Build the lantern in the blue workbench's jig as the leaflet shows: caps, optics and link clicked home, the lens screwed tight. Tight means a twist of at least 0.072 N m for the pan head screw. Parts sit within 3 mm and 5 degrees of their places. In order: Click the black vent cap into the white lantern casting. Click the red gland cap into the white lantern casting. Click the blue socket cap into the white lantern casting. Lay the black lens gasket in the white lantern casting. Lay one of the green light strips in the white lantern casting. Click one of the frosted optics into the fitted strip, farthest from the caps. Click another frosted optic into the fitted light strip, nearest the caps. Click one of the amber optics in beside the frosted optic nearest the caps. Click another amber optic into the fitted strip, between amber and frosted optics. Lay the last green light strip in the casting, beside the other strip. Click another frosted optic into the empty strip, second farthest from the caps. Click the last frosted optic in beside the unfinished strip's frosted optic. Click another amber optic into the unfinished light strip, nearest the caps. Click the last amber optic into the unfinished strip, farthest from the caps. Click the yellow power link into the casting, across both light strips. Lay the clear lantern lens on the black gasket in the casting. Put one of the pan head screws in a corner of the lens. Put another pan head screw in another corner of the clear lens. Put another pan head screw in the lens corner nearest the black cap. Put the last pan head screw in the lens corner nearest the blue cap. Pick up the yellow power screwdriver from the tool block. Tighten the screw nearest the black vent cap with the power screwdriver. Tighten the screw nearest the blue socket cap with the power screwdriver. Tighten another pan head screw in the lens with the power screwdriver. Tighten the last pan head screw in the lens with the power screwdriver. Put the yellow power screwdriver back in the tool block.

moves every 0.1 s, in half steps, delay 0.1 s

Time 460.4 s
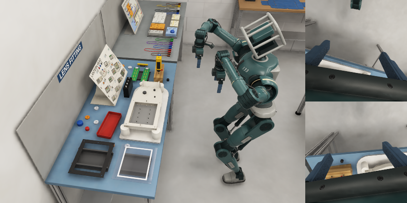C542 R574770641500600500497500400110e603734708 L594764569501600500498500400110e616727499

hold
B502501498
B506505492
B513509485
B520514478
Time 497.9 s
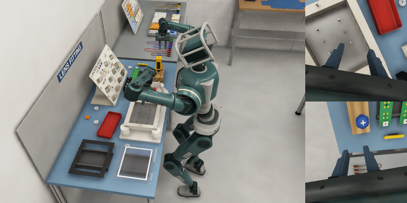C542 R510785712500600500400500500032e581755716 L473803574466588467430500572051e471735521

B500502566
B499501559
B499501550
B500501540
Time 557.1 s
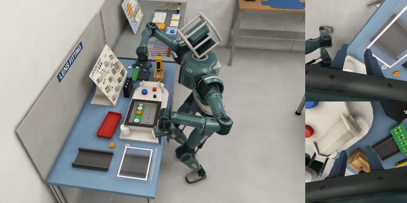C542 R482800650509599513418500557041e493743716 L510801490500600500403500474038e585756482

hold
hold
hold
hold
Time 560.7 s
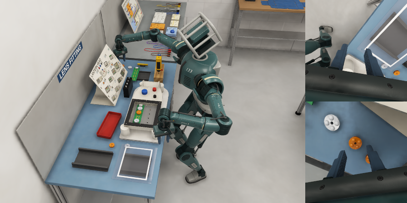C542 R426830733500600500419500441045e500763728 L510801489500600500403500474038e585756482

hold
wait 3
R499498498
hold
hold
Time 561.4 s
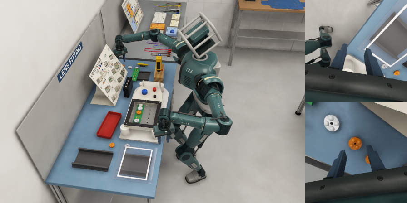C542 R426829733500600500419500441045e500763728 L510801489500600500403500474038e585756482

hold
R498514501
R497528499
R497536499
R500534500
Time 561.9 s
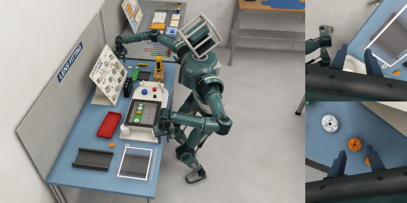C542 R426832732500600500419500441045e500764727 L510801489500600500403500474038e585756482

R500530500
R500524500
R500516500
hold
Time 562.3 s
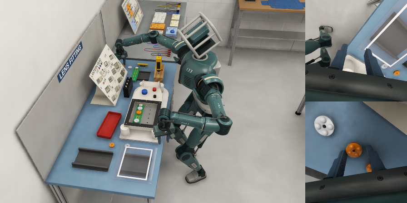C542 R426839732500600500419500441045e499766726 L510801489500600500403500474038e585756482

hold
R501500502502498499460
R501500502502498499460
R502500499500500500460
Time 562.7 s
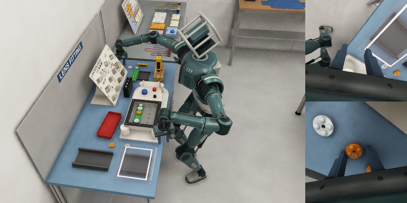C542 R426840733500600500420501441038e498766726 L510801489500600500403500474038e585756482

R502500499500500500466
R500500500
hold
hold
R500474500
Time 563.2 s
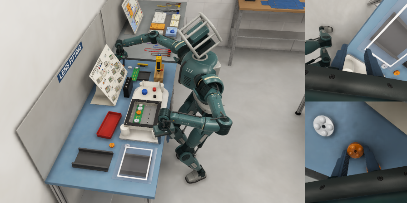C542 R426840732500600500420501441033e499766726 L510801489500600500403500474038e585756482

R500444500e507474508 Le500502500
R501418497e510466509
R504402492500502500500e512464510
R508398482500504500500
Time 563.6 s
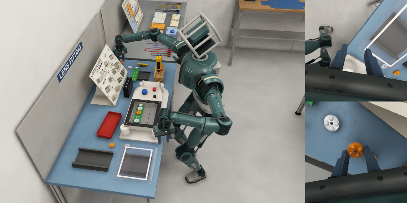C542 R426826732500600500420500441033e500762728 L510801489500600500403500474038e585757482

R518402468500504500500
R528414449499506498500
R536428436499506498500
R541444425499506498500
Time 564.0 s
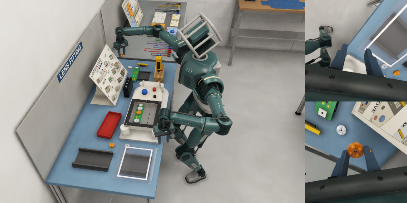C542 R431805723500600501417500444033e505756731 L510801489500600500403500474038e585756482

R546454415497508499500
R547466408498508501500
R549474406500508500500
R546482404499506498500
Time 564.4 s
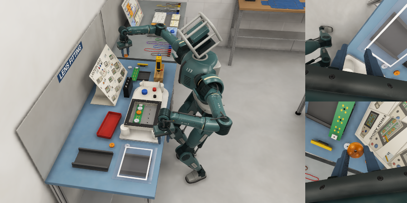C542 R442796705499600501414500448033e510755734 L510801489500600500403500474038e585756482

R545486401497506499500e490484491
R542492399497508499500
R543496397497508499500
R541502396499506498500
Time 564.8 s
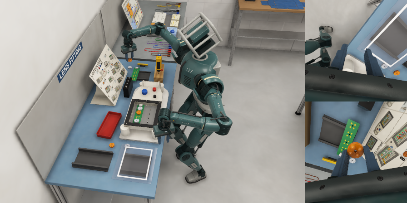C542 R451793683500600501412500453033e508752733 L510801489500600500403500474038e585757482

R536504395499506498500
R534506396497508499500e462476461
R532508397497508499500e459472453
R528508396497506499500
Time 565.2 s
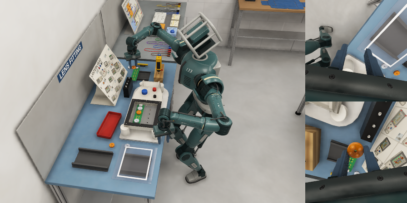C542 R460794661500600501409500458033e500748725 L510801489500600500403500474038e585757482

R527510394499506498500
R525512395500506500500
R521514394498506501500
R518516393498508501500e460480413
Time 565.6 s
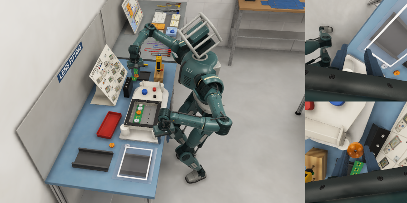C542 R466796637501600501407501463033e489743711 L510801489500600500403500474038e585757482

R517518394498508501500
R513518395498506501500
R511520396497506499500
R509520397498506501500
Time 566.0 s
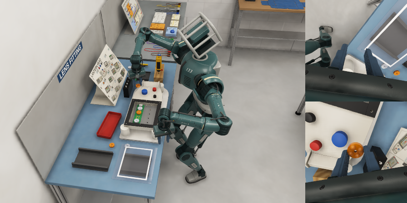C542 R469800614501600501405501468033e481740690 L510801489500600500403500474038e585757482

R507522395498506501500
R505524396500508500500e494506396
R502526395500508500500
R500526396498506501500
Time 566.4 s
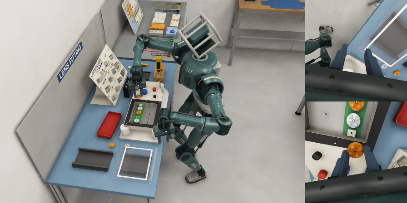C542 R471805590501600501404501474033e477742667 L510801489500600500403500474038e585757482

R497528399498506501500
R496530401498506501500
R496532412
R496536442
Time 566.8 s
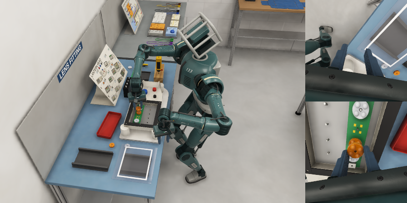C542 R471812568502600500402502478033e480747644 L510801489500600500403500474038e585757482

R495536474501500502500
R495522493
hold
hold
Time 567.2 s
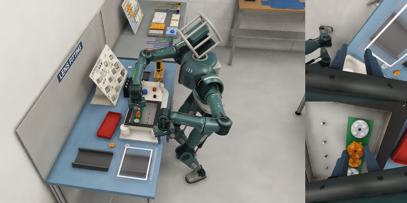C542 R470818562501600501402501478033e483753635 L510801489500600500403500474038e585757482

hold
hold
R497504499
R495508498
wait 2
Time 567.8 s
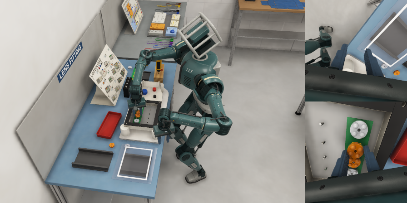C542 R470819562501600501402501478033e483753635 L510801489500600500403500474038e585757482

R500504500
R500508500
R500512500
R500512500
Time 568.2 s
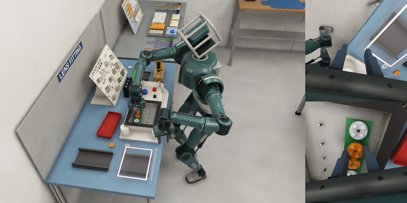C542 R470820562501600501402501478033e483754635 L510801489500600500403500474038e585757482

R500514500
R500516500
R500514500
hold
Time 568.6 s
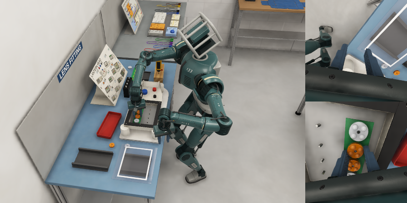C542 R470821562501600500402501478033e483755634 L510801490499600500403500474038e585757482

hold
hold
R500508500
R500504500
R500500500
R500498500
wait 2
R500500500
R500502500500502500514
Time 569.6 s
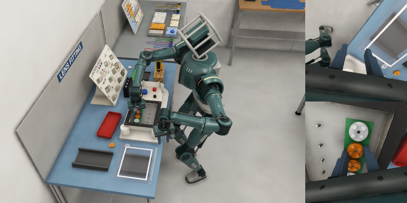C542 R470821562501600501402501478033e483755634 L510801489500600500403500474038e585757482

R500502500500502500508
hold
hold
hold
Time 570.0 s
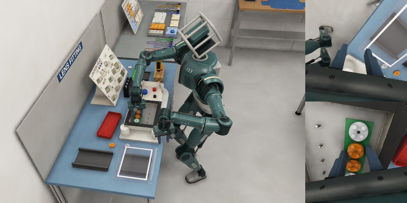C542 R470821562501600501402501479041e483755634 L510801489500600500403500474038e585757482

hold
R498486501
R498468505500500500525
R498452529
R497444556500502500500
